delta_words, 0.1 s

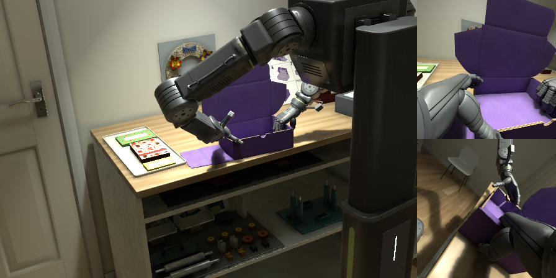R 232 738 1673, -10 99 -3, -94 -10 -34, 3, tips 14 30 103, 17 45 105, 8 45 105, -10 47 100, -23 48 91. L 42 687 1601, 66 64 40, 45 9 -89, 81, tips 13 24 95, 18 -102 97, 3 -104 96, -10 -105 92, -24 -99 77. Base. Camera 1597, -3 40 92, 100 7 0

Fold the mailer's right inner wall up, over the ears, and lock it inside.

R down 10 tipaway 0 close 2t503528486i499483492m497491495r499499500l501500501 L down 1 away 1 tipaway 0t500500500i500500500m498498500r501503502l500500500 B500500500
